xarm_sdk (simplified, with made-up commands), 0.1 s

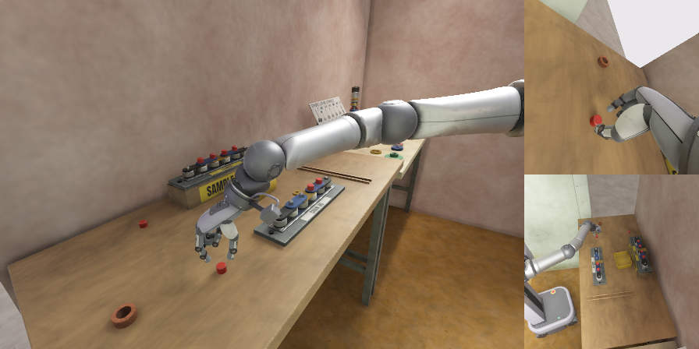R 614 185 36, 0 0 -100, 87 50 0, 18, tips 13 18 105, 13 60 106, 5 37 62, -8 34 55. Base. Camera 376 466 340, 41 -83 -38, -91 -42 -6
arm.set_servo_cartesian([614.1, 185.4, 36.3, 179.8, 0.0, 120.1])
arm.set_gripper_position(186)
arm.move_thumb(12.8, 18.4, 104.6)
arm.move_index(12.9, 60.3, 105.6)
arm.move_middle(5.4, 37.0, 62.4)
arm.move_ring(-8.2, 33.9, 55.3)
base.move(0.0, 0.0, 0.0)

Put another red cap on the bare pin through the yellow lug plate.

arm.set_servo_cartesian([612.2, 185.1, 24.9, 179.9, 0.0, 120.1])
arm.set_gripper_position(182)
arm.move_thumb(13.4, 18.4, 104.5)
arm.move_index(12.8, 59.7, 105.5)
arm.move_ring(-8.5, 33.8, 55.2)
